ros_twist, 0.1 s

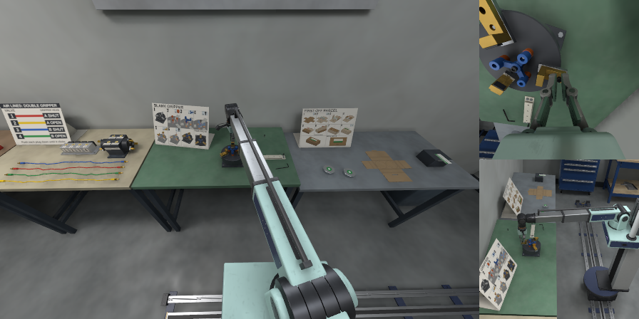R 887 204 111, 0 0 -100, 95 32 0, 8. Base. Head -1 47. Camera 34 169 821, 68 -1 -73, -2 -100 0

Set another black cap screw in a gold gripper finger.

twist: {linear: {x: 0.000, y: 0.000, z: 0.000}, angular: {x: 0.02, y: 0.00, z: -2.10}}
gripper: {position: 0.005}
cmd_vel: {linear: {x: 0.000, y: 0.000}, angular: {z: 0.00}}
head: {pan: 0.00, tilt: 0.00}
